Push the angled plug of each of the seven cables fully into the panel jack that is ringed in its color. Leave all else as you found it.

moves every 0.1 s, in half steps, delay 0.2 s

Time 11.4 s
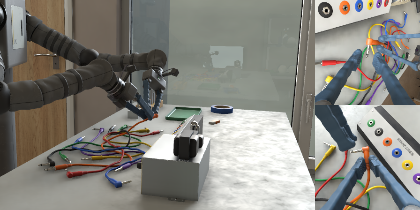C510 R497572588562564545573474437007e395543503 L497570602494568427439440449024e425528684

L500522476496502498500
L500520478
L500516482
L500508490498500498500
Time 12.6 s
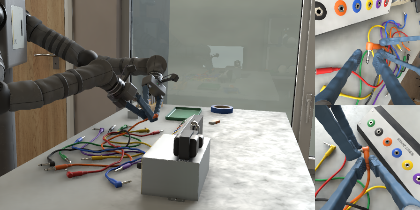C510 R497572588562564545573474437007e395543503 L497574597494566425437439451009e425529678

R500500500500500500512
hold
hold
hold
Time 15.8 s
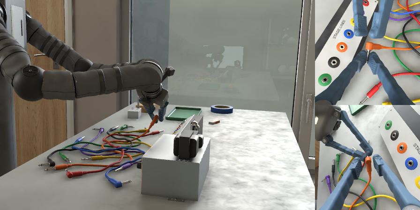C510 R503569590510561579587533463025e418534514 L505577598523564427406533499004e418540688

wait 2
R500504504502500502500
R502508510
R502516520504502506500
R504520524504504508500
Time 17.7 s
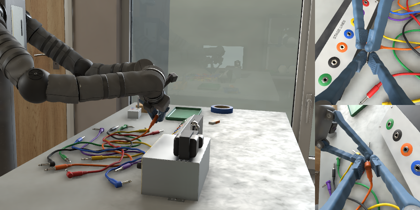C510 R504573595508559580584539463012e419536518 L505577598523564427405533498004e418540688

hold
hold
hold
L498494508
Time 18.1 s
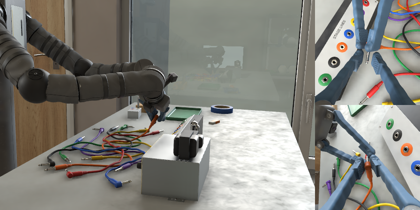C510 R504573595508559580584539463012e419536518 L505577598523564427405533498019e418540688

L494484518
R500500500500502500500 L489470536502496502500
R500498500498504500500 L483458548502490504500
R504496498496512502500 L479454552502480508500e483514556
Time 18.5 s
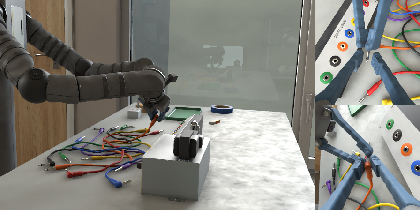C510 R504573595508559580584539463012e419536518 L504574601524564427405532498019e418540692

R508496498492520504500 L477458550504470512500
R512496498486530504500 L477462546504464516500
R514494498482538506500e482508486 L479464546506460516500
R516490498480542506500 L479466548506458516500e493496546
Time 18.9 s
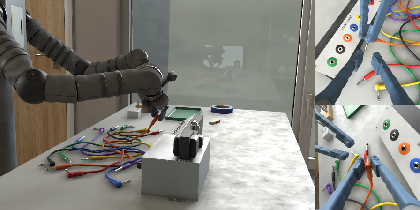C510 R505572595515563576579539452012e417536516 L500567610531567433405527483019e414542701

R518490498482544506500 L477466548506458514500e499482552
R518492498482544506500 L477468552506458514500e505470556
R516492498480544506500 L477468552504458514500e509462556
R516490498480544506500 L477470552504460514500e513456554
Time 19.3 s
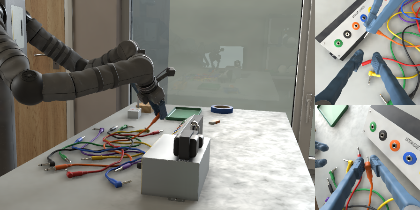C510 R508571594530572562562535429012e416537515 L496561618541573445410520460019e414540710

R516492498480544506500 L477472552506462514500e515450550
R516492496480544506500 L477472550506462512500e517446546
R514494496480542506500 L477474548506462510500e517444542
R514492496480542506500e538468519 L479478546506464510500e517442538
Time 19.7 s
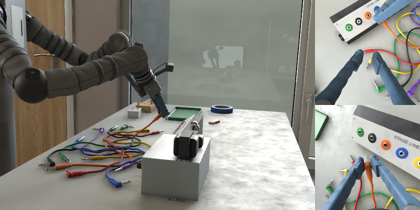C510 R511569594542580543539527412012e419535516 L492555627547577458421515440019e415532719

R514494496480544506500e548452517 L479480544504464510500e517440532
R514494496480544506500e554438519 L479484538504466510500e518440526
R514496496480544508500e558432525 L479486534504466508500e518440520
R512496496480544508500e559428533 L481490530506466506500e520440512
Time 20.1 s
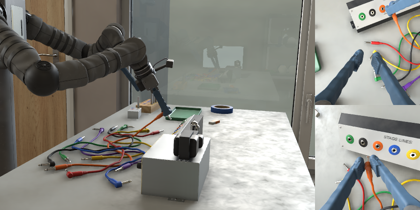C510 R513568593547585521514517402012e426528520 L488552635551581471436513424019e418522726

R514496496480542508500e557430541 L482492524504466506500e520442506
R514498494482540506500e551436543 L482494520504468506500e520446498
R516502494484534506500e543446543 L482496514504470506500e520448494
R516508494490524504500e531462533 L484502510504470504500e522446488
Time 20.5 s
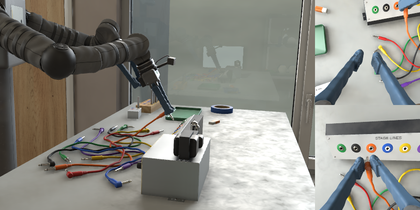C510 R516568592546589499488505401012e436516526 L484550640553583483453513413019e421512727

R514512496494514502500e518478524 L484504504502470502500e522446484
R510512496e508486510 L486508500502470502500e522448478
R506508498e504488504 L486510496502472502500e522454472
L488514490502474502500e523458466
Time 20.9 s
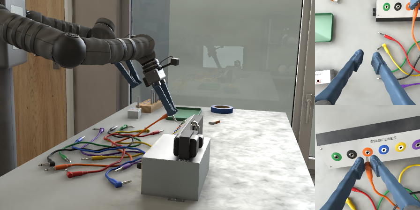C510 R518570591544589490477500403012e440511531 L481551641554584494469513406019e425503725

L488516484500474502500e521464460
L488520480500474500500e521468456
L488522476498474500500e521474452
L489526470498476498500e519480446
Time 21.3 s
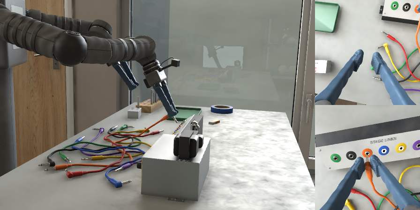C510 R519570591544589490477500403012e440510531 L479554639553585503485513402019e429497718

L489528466498476498500e519486444
L491532464498478498500e517490440
L491534462496478498500e515494440
L491536460496480498500e513498440
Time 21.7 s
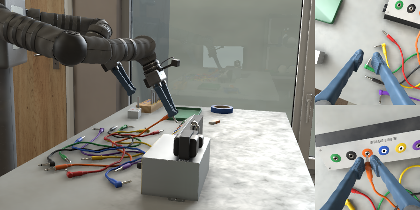C510 R519570591544589490477500403012e440510531 L477558633553584510500512401019e433494709

L491536458494480496500e511502440
L493538458494482496500e507506442
L493538460494482496500e505510444
L493540462492482496500e503512448
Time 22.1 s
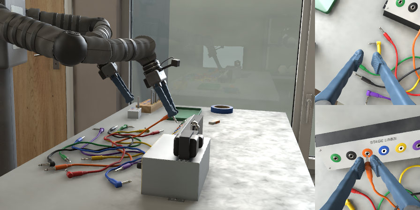C510 R519570591544589490477500403012e440510531 L476565626553583515512509401019e435494698

L491540464492484494500e501512452
L493540466492486494500e499514458
L493538470492488494500e499514462
L496530476492490496500e500512472
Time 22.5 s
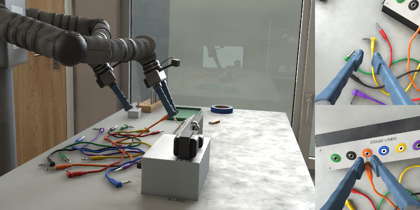C510 R519570591544589490477500403012e440510531 L475572619554582517523505403019e435496689

L496522484494492498500e500508482
L498512490496496498500e500504490
hold
hold
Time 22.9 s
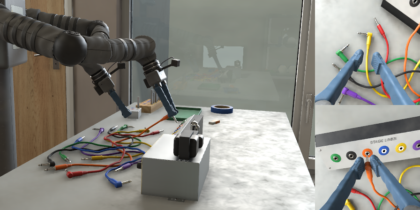C510 R519570591544589490477500403012e440510531 L474577616555582516528501404019e435498685

hold
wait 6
R504504500
R508508498498502500500e504494506
R512516498e506492508
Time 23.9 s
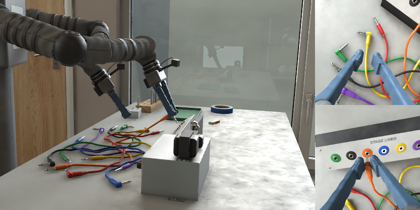C510 R519570591544589490477500403012e440510531 L475577616555582516528500404019e435498685

R516518496e506492508
R514522496e504496506
R514522496e502498506
R510516498500500498500e502494504
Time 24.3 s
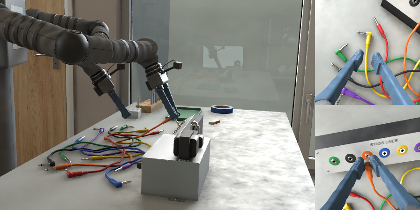C510 R521573591544589488476499403012e441509533 L475577616555582516528500404019e435498685

R506510500e504492502
R504506500
hold
hold
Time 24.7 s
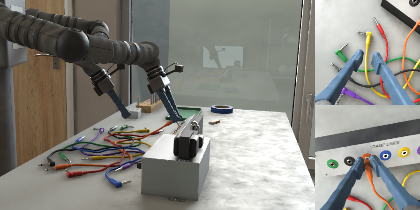C510 R522575590544589488476499403012e442507533 L474577616555582516528500404019e435498685

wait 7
R508510498
R512518498e502500506
R518526496e504494510
R520530496e506490512
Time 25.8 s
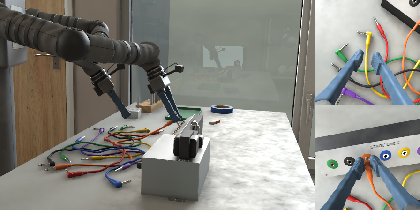C510 R523576590544589488476499403012e442507534 L474577616555582516528500404019e435498685

R520528496e506492510
R516524496e504494508
R508512498
R504506498
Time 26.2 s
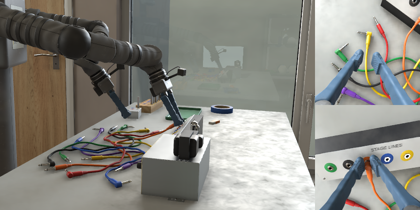C510 R525579590544589488476499403012e443505535 L474577616555582516528500404019e435498685

R502502500
R500498500
hold
R498498500
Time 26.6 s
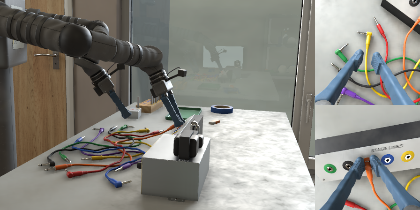C510 R525579590544589488476499403012e443504535 L474577616555582516528500404019e435498685

hold
hold
R498498500500500500513 L508508502e500496498
L520520506e502492494
L536538509e500492490
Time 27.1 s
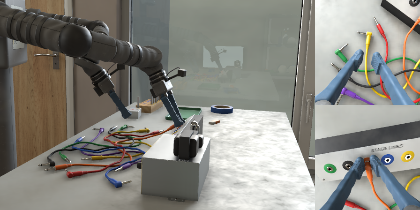C510 R525579590545589488476499403012e443504535 L475577616555582516528500404019e435498685

R500498500 L548550511500498500500e500496486
L546556511e500500484
L538552509e500502484
L526544508e500502486
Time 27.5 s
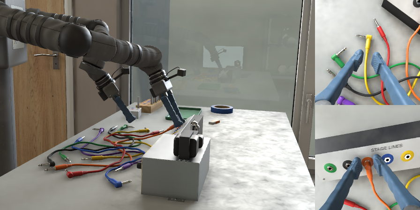C510 R525579590545589488476499403025e443504535 L481584617555582517529501404019e435497682

L518538506e498508490
L510526504e498510496
L506516502e498508500
hold
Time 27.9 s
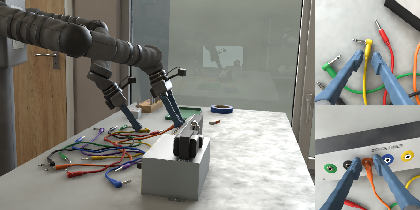C510 R525578590544589488476499403025e443504535 L486591619555582517529500404019e435498679

L502502500
hold
L502502500500500500491
L502502500500500500491
L502502500500500500491
hold
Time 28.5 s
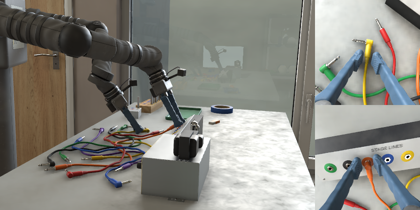C510 R525578590544589488476499403025e443504535 L486593619555582517529500404019e435498679

L502502500500500500488
hold
hold
hold
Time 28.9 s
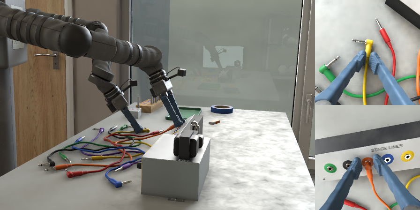C510 R525579590544589488476499403025e443504535 L486593619555582517529500404007e435499679

R496496500 L500494500
R492488502 L500484500
R482474504502500500500 L500468500498502500500
R472460508504500502500 L502450498496502500500
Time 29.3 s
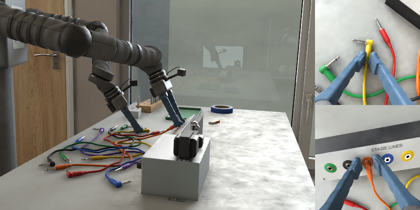C510 R524578590545589488476499403025e443504534 L486592619555582517529500404006e435498679

R466454507510498506500 L506446494490508502500
R466460507520498510500 L510450486482514504500
R472472502530496511500 L514462482472520504500
R476482500538496515500 L518470476466526505500
